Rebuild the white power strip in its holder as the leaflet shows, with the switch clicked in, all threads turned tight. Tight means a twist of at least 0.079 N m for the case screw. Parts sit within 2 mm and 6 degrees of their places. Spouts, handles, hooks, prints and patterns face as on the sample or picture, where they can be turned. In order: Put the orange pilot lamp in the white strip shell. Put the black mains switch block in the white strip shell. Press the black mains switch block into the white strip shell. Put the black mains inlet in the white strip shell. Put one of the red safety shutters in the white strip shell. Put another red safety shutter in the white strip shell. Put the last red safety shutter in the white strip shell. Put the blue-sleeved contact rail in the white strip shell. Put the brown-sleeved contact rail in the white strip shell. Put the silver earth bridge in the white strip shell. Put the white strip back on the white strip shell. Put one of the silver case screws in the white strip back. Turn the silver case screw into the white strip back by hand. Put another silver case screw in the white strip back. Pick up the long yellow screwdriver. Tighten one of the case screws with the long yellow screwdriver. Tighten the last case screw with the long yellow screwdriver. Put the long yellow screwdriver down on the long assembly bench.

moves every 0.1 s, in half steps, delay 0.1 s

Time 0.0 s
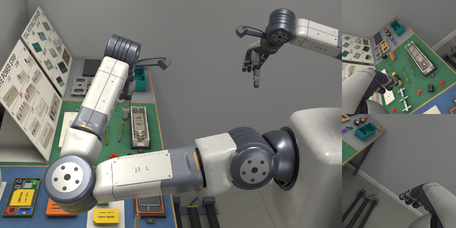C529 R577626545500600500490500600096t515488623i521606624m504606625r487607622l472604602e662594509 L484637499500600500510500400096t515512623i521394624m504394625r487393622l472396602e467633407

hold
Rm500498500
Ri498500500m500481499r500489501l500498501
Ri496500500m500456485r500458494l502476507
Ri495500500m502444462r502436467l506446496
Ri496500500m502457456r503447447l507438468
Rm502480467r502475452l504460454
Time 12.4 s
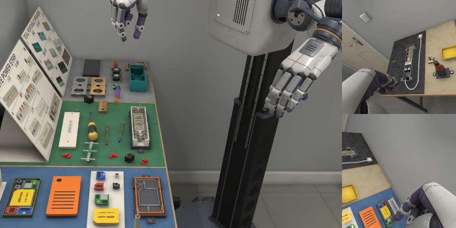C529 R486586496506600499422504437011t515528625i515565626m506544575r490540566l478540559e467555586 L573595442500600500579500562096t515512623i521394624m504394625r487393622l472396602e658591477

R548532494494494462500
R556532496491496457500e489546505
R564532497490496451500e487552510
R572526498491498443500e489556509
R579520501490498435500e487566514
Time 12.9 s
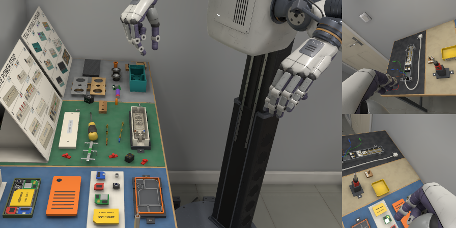C529 R499593494535593494428523434011t515528625i515565626m506544575r490540566l478540559e465563587 L573595442500600500579500562096t515512623i521394624m504394625r487393622l472396602e658591477

R581510505490500429500
R577498507491504423500
R574486510492506416500
R564472513492508410500e498592532
R550458516493512406500
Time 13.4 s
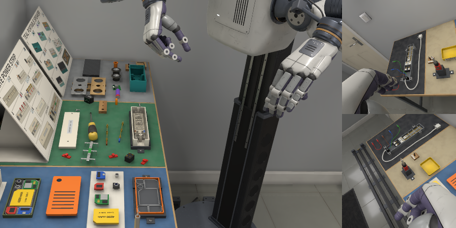C529 R520593495582556487452555432011t515528625i515565626m506544575r490540566l478540559e463582591 L573595442500600500579500562096t515512623i521394624m504394625r487393622l472396602e658591477

R531444521496516400500
R509436523500516395500e514602549
R483432526503518391500e521604556
R455434527505520389500e527602561
R427440533507522386500e534602567
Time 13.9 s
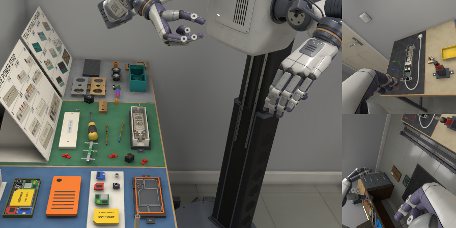C529 R525574500591470473505575434011t515528625i515565626m506544575r490540566l478540559e466610605 L573595442500600500579500562096t515512623i521394624m504394625r487393622l472396602e658591477

R399452536510522382500e541600574
R376472543512522382500e547594577
R357494549512522382500e556588584
R345518556514522382500e561580588
R340544565514522382500e567572591
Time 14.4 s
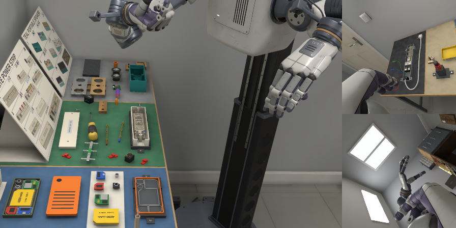C529 R499564508531416456554554435011t515528625i515565626m506544575r490540566l478540559e474628620 L573595442500600500579500562096t515512623i521394624m504394625r487393622l472396602e658591477

R339572573516522381500
R346598582515522384500
R362616591515522387500
R381632598514522392500
R400644606514522394500
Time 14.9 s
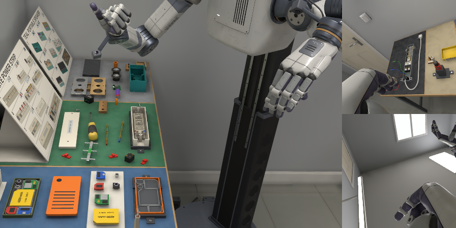C529 R458583525444437447569500427011t515528625i515565626m506544575r490540566l478540559e490641643 L573595442500600500579500562096t515512623i521394624m504394625r487393622l472396602e658591477

R422652610512522396500
R447652613512522400500e573502590
R467652617511522402500e573494588
R491644616511520408500e568486583
R509634612512520414500e564478579
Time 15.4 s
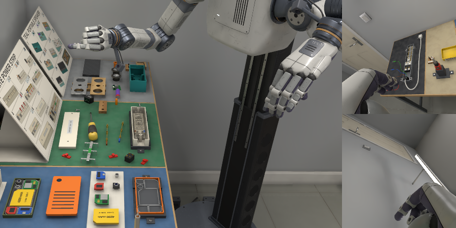C529 R439625555411517458532459415011t515528625i515565626m506544575r490540566l478540559e510642670 L573595442500600500579500562096t515512623i521394624m504394625r487393622l472396602e658591477

R527624608513520418500e559474572
R540612604513520422500e554468568
R550598599514520428500e548466563
R557584594514518432500e543462557
R562570585513516438500e536462552
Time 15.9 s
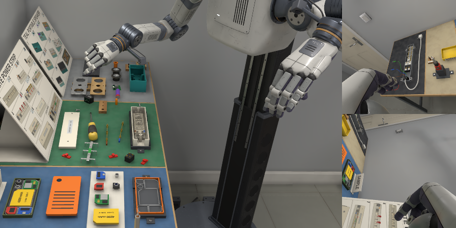C529 R448655582436573476490461408011t515528625i515565626m506544575r490540566l478540559e523634687 L573595442500600500579500562096t515512623i521394624m504394625r487393622l472396602e658591477

R566558579513514442500e532460547
R567548573512514446500e527460543
R564538565513514452500
R561530557513512458500
R556522548512510462500
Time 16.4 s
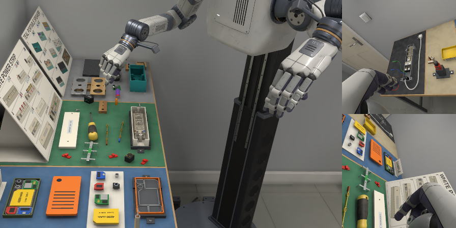C529 R463668599470595489467479408011t515528625i515565626m506544575r490540566l478540559e529626696 L573595442500600500579500562096t515512623i521394624m504394625r487393622l472396602e658591477

R549516541510508467500
R542512535509506473500
R535508528508504479500
R529506521504504483500
R518504514503502490500
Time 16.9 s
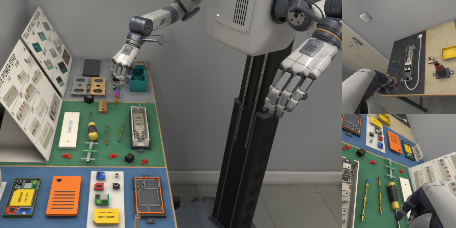C529 R477672610496600499458497409011t515528625i515565626m506544575r490540566l478540559e532618702 L573595442500600500579500562096t515512623i521394624m504394625r487393622l472396602e658591477

R509502509503502494500
hold
R500500500
hold
hold
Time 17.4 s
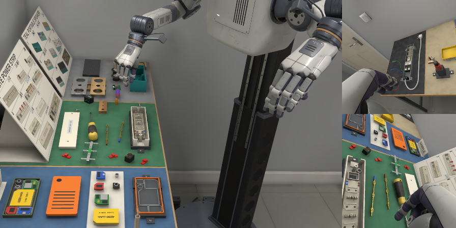C529 R479672611500600500457500410011t515528625i515565626m506544575r490540566l478540559e532618702 L573595442500600500579500562096t515512623i521394624m504394625r487393622l472396602e658591477

R495506507
R488514518
R478530537500498500500
R468544552498496500500
R458560569
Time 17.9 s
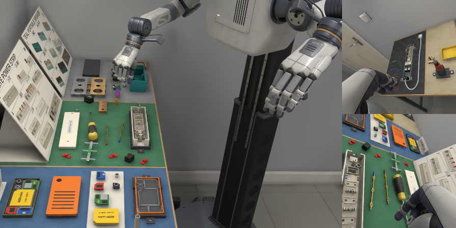C529 R476676616500600500457500410011t515528625i515565626m506544575r490540566l478540559e531616704 L573595442500600500579500562096t515512623i521394624m504394625r487393622l472396602e658591477

R453568578500496500500e480466516
R454564576
R459554565500498500500
R471538546
R481526528500498500500
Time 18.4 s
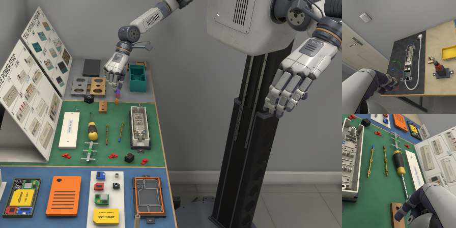C529 R466690632500600500459500409011t515528625i515565626m506544575r490540566l478540559e526608707 L573595442500600500579500562096t515512623i521394624m504394625r487393622l472396602e658591477

R491512513
hold
hold
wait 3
R502500500
hold
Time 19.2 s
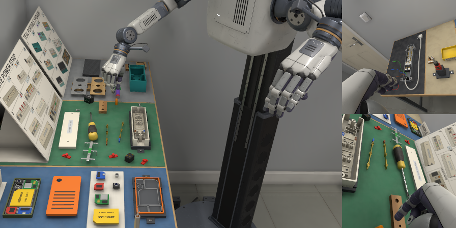C529 R464693635500600500460500408011t515528625i515565626m506544575r490540566l478540559e525607707 L573595442500600500579500562096t515512623i521394624m504394625r487393622l472396602e658591477

hold
R500500498
hold
hold
R502500498500490500500
R504502498500478502500
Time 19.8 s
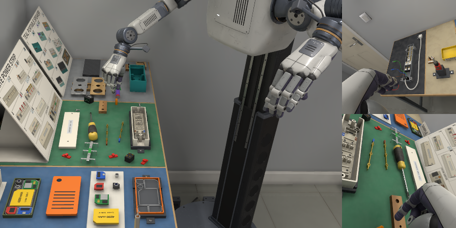C529 R464693635500600500460500408011t515528625i515565626m506544575r490540566l478540559e525608707 L573595442500600500579500562096t515512623i521394624m504394625r487393622l472396602e658591477

R505506495500466502500
R505516493500462500500
R503532494500470500500
R502548498500484500500
R502548500
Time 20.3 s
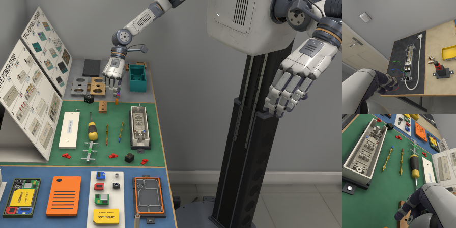C529 R465698633499600500485500401011t515528625i515565626m506544575r490540566l478540559e518609705 L573595442500600500579500562096t515512623i521394624m504394625r487393622l472396602e658591477

R502538500
R500524500
R500516500t501507500i501494500
hold
Rt500507500i501493500
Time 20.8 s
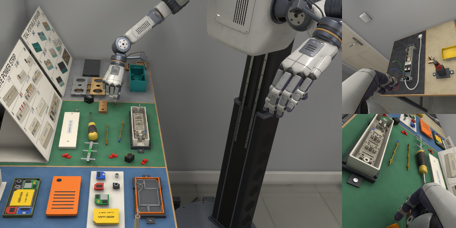C529 R465704633500600500485500401007t515530625i515563626m506544575r490540566l478540559e519613703 L573595442500600500579500562096t515512623i521394624m504394625r487393622l472396602e658591477

Rt500506500i501493500
Rt499505500i500494500
Rt500502499i500496499
Rt501509496i502490496m500500498r500500499l501500499
Rt502518493i503483492m500500497r500500497l501500497
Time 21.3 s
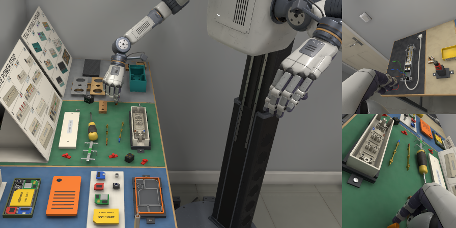C529 R465704633499600500485500401000t515535625i516557626m506544575r490540566l478540559e519613703 L573595442500600500579500562096t515512623i521394624m504394625r487393622l472396602e658591477

Rt503523490i504479490m500500497
Rt502522492m500500497r500500497
Ri504480491m500500497r500500497l500500498
Rm500500497l500500498
Rm500500497r500500497l500500498
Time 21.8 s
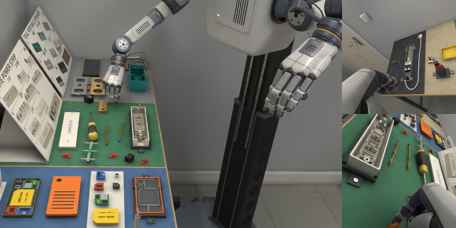C529 R465704633500600500485500401000t515537624i516555625m506544570r490540562l479540556e519613703 L573595442500600500579500562096t515512623i521394624m504394625r487393622l472396602e658591477

Rm500500497r500500497l501501498
hold
Rt503521491m500500497r500501497l500501498
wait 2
R500488500t503521492m500500497r500501499l500501498
R500474500
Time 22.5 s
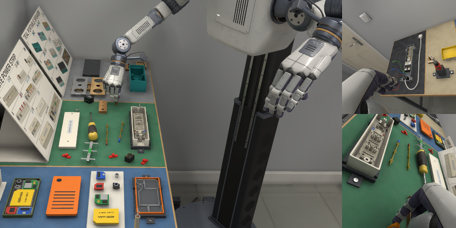C529 R465704633500600500485500401000t515537624i516555625m506544565r490541557l478541552e519613703 L573595442500600500579500562096t515512623i521394624m504394625r487393622l472396602e658591477

R500450500
R501434494m500501499r500501499
R508434479500498500500
R515450460500496500500
R525472435500492500500r499501499
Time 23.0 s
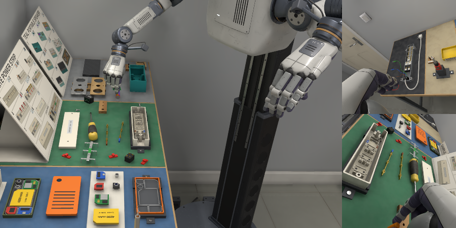C529 R467691630499600500486500401000t515537624i516555625m506545563r490542556l478542551e517605707 L573595442500600500579500562096t515512623i521394624m504394625r487393622l472396602e658591477

R530488412500490498500
R534498395500488498500
R539500387500488500500
R541500386500488500500
R543498384498488500500
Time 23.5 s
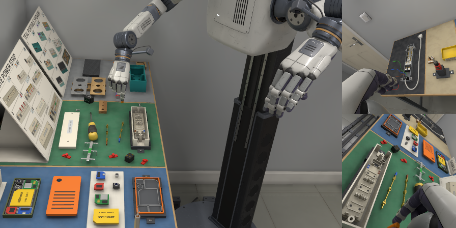C529 R475689606500600500495500400000t515537624i516555625m506545563r490543556l478542551e509615699 L573595442500600500579500562096t515512623i521394624m504394625r487393622l472396602e658591477

R541498384498488500500e500592428
R541500384498488500500
R541500384500488500500
R541502386500488500500
R538508395500488500500
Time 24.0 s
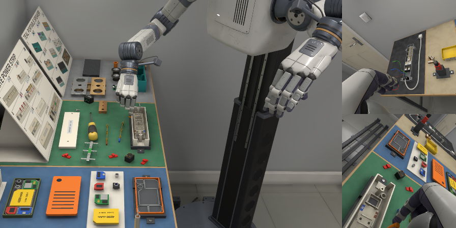C529 R485689580500600500505500400000t515537624i516555625m506545563r490543556l478542551e509632683 L573595442500600500579500562096t515512623i521394624m504394625r487393622l472396602e658591477

R530516414500490500500
R523528439
R516534462498496500500
R508528483
hold
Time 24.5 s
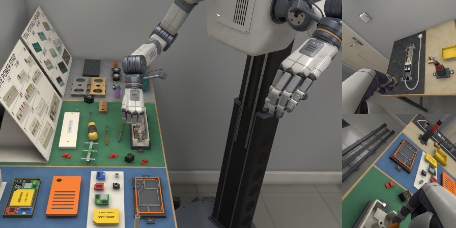C529 R491695564499600500511500401000t515537624i516555625m506545563r490543556l478542551e509643666 L573595442500600500579500562096t515512623i521394624m504394625r487393622l472396602e658591477

hold
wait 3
R498500500
R498500502
hold
hold
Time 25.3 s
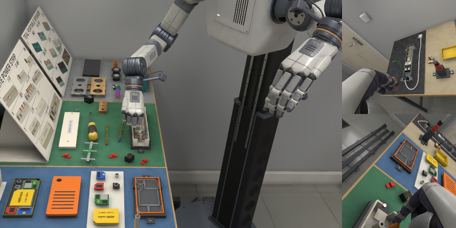C529 R491696564499600499511499401000t515537624i516555625m506545563r490543556l478542551e509644666 L573595442500600500579500562096t515512623i521394624m504394625r487393622l472396602e658591477

hold
R500504502495500495500
R500510502491500491500
R498516504
R500520502
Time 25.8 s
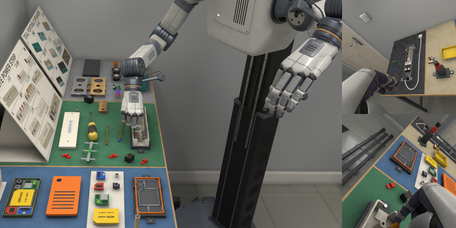C529 R491697564503600495511495401000t515537624i516555625m506545563r490543556l478542551e509643667 L573595442500600500579500562096t515512623i521394624m504394625r487393622l472396602e658591477

R500516500
R502510498
R500506498e508504497
R500506500
R500506502t504522491
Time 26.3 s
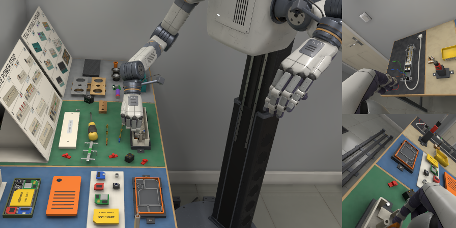C529 R491700564503600495511495401000t515537624i516555625m506545563r490543556l478542551e510644666 L573595442500600500579500562096t515512623i521394624m504394625r487393622l472396602e658591477

R498504500
R500504500
R500504500
hold
hold
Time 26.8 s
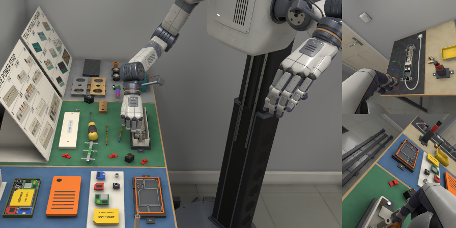C529 R491701564503600495511495401000t516537624i516555625m506545563r490543556l478542551e510644666 L573595442500600500579500562096t515512623i521394624m504394625r487393622l472396602e658591477

hold
hold
R500502500
R500504500
R500508500
R500510500
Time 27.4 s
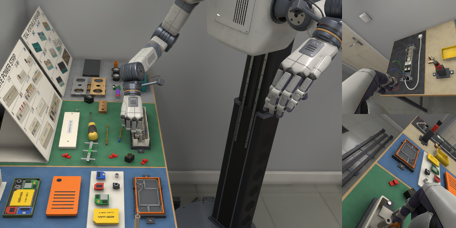C529 R491701564503600495511495401000t516537624i516555625m506545563r490543556l478542551e510644666 L573595442500600500579500562096t515512623i521394624m504394625r487393622l472396602e658591477

R500512500
R500512500
hold
R500508500
hold
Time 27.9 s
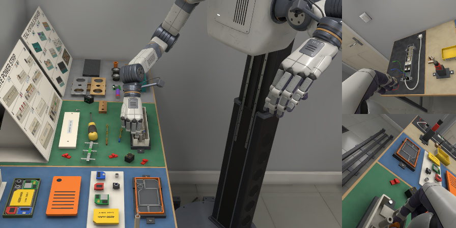C529 R491703564503600495511495401000t516537624i516555625m506545563r490543556l478542551e511644666 L573595442500600500579500562096t515512623i521394624m504394625r487393622l472396602e658591477

hold
hold
R500500500
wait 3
Rt501513496i502488496
Rt500502499i500498499
Rt500498500i500502500
Rt500496500i499503500
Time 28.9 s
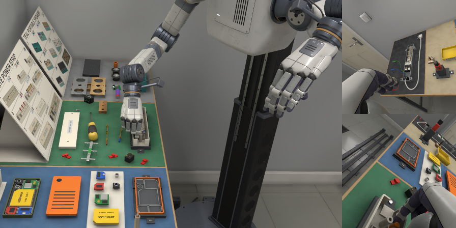C529 R491703564503600495511495401001t515535624i516557626m506545563r490543556l478542551e511644666 L573595442500600500579500562096t515512623i521394624m504394625r487393622l472396602e658591477

Rt500492500i499508500m500500502r500499501l500499501
Rt500491500i499510500r501497503
Rt500494500i500508500m500499507r500500505l500499504
Rt500498500i500504500m500497506r500499504l501497505
Rm500499507r500500507l501498506
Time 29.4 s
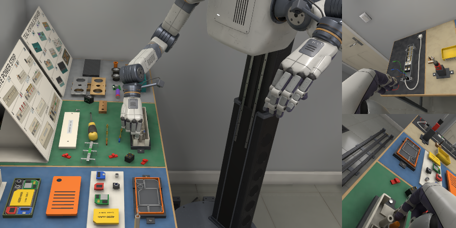C529 R491703564503600495511495401012t515527624i516564625m506544568r490541560l478540554e511644666 L573595442500600500579500562096t515512623i521394624m504394625r487393622l472396602e658591477

Ri499503500m500501504l500500503
Rm500501504r500500504l500501503
Ri499504500r500500502l501500502
Rl501500502
R500502498i499505501
R500498498i499505501l500500501
R500484498i499505501
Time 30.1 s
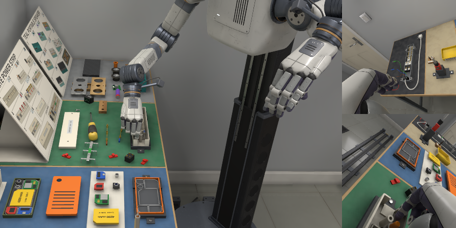C529 R491703564503600495511495401012t515527624i515565625m506544574r490540566l479539559e511644666 L573594442500600500579500562096t515512623i521394624m504394625r487393622l472396602e658591477

R500468498i499505501
R498456500500500500500i500501500
R500460500i500498500
R500474500
Ri500498500
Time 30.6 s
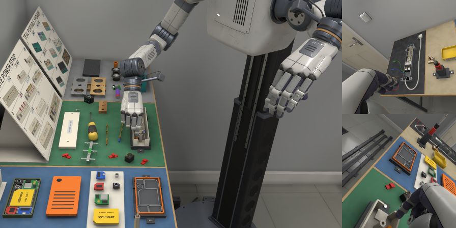C529 R491695564503600495511495401014t515527624i515568626m506544574r490540566l479539560e509643667 L573595442500600500579500562096t515512623i521394624m504394625r487393622l472396602e658591477

hold
hold
Ri500501500
Rt499493502i499509502
Rt499480503i499522502
Rt500468500i500532499
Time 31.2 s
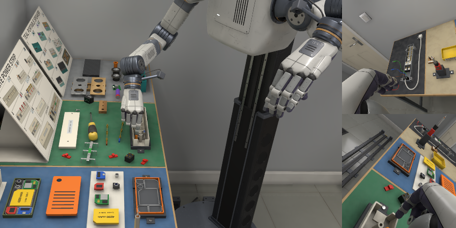C529 R491694564503600495511495401025t515520626i514576628m506544574r490540566l479539560e509643667 L573595442500600500579500562096t515512623i521394624m504394625r487393622l472396602e658591477

Rt500468497i501529496
Ri501518496
hold
hold
hold
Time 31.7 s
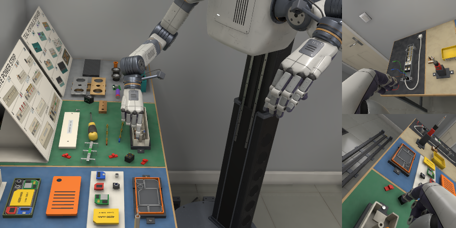C529 R491694564503600495511495401071t515489623i515605624m506544574r490540566l479539560e509643667 L573595442500600500579500562096t515512623i521394624m504394625r487393622l472396602e658591477

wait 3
R500500498500502500500t500502500i500496501
R499500494500506500500t500511501i500483498
R496500486500510500500t500515501
R495500478500514500500t500514497i500486492
R495502472502518502500t500512491i501487484
R494502468502520502500t501513483i501488486
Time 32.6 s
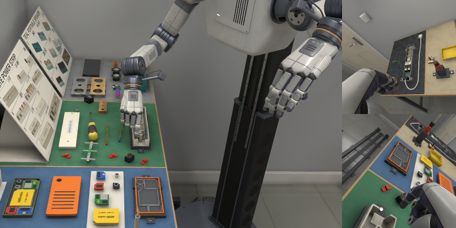C529 R490694561503600495504495400045t515504623i515586619m506544574r490540566l479539560e512645664 L573595442500600500579500562096t515512623i521394624m504394625r487393622l472396602e658591477

R494502466502522502500i501490491
R494500466502522502500t501512490i501491498
R494500466502522502500t501511496i501495500
R494500466502522502500t501510499i500495500
R494500464502522502500t500499499i500497499l500500499
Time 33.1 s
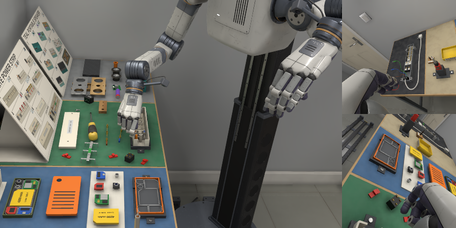C529 R489695553501600497486497401020t517522607i517570608m506544574r490540566l479539560e518651655 L573595442500600500579500562096t515512623i521394624m504394625r487393622l472396602e658591477

R494500466502522500500t500500499i501494498m500500498r500500498l500500498
R492500467502522500500t500499500i500499500m500500501r499500500l501500500
R494502466502524502500m500500501r500500501l500500501
R494502466502522502500i500500501r500500501
R496502466502522502500t501505499i501495499m500500498r500500499l500500499e517510458
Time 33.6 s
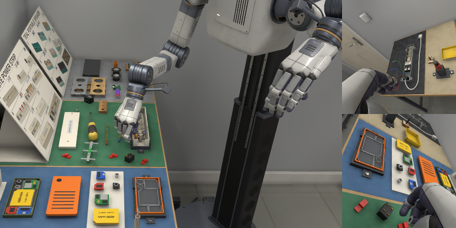C529 R487695545500600498467499406017t517523606i517567607m506544574r490540566l479539560e524654644 L573595442500600500579500562096t515512623i521394624m504394625r487393622l472396602e658591477

R495500470502520500500t500503500i500501500m499500500r500500499l501500500e504504465
R495500474502516500500t500504499i500498499m500500499l501500499e497502472
R496500482502512500500t500500501i499503501m500500501r500500501l500500501e490500483
R499500488500508502500e489500491
R499500494m500500501
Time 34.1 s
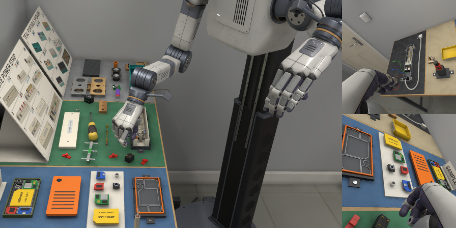C529 R486695539500600500454500411013t517527606i517566607m506544573r490540566l479539559e523655638 L573595442500600500579500562096t515512623i521394624m504394625r487393622l472396602e658591477

Ri500501500
hold
hold
R501514494500502498500e488498499
R503530488500504498500e482496498
R503544490502504500500e486498498
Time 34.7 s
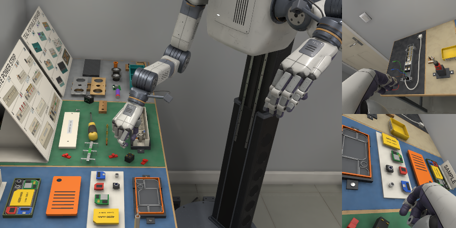C529 R486697538500600500453500412014t517526607i517568608m506544574r490540566l478539560e521655638 L573595442500600500579500562096t515512623i521394624m504394625r487393622l472396602e658591477

R502546496
R500540500
R502530500
R502516500
R500508500
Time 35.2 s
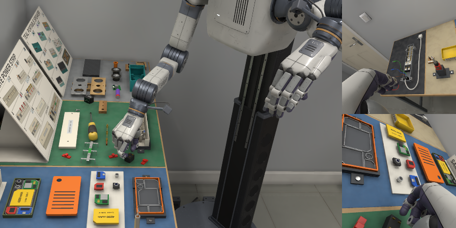C529 R486706537500600501452501412014t517526607i517568608m506544574r490540566l478539560e521655637 L573595442500600500579500562096t515512623i521394624m504394625r487393622l472396602e658591477

R498502500
hold
hold
Rt500505500i500495500
hold
hold
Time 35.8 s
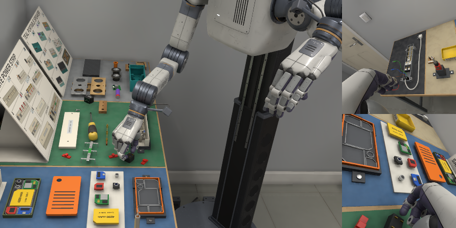C529 R486707537500600500452500413013t517527607i517567608m506544574r490540566l478539560e521655637 L573595442500600500579500562096t515512623i521394624m504394625r487393622l472396602e658591477

Ri501495500
Ri500499500
Rt500499499i500498499l501500499
Rt501502498i501496498m500500497r500500497l501500497
Ri501495498
